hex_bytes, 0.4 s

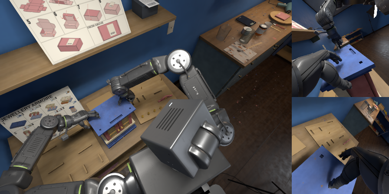R -97 745 431, -27 94 -22, 70 35 62, 74, tips 12 -4 104, 20 83 106, 6 83 105, -8 34 55, -18 32 50. L -260 744 297, 44 90 6, -64 36 -68, 65, tips 13 -1 105, 20 -78 106, 5 -78 105, -8 -33 55, -18 -33 50. Base. Camera 1069, 3 85 53, 100 -4 0

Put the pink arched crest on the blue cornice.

7F87F775B7FE7F37E72E180B84C8008017C18008017B28018008008008008008008287E97598008008002E1800800800800800800800800800800800800800800800800800800
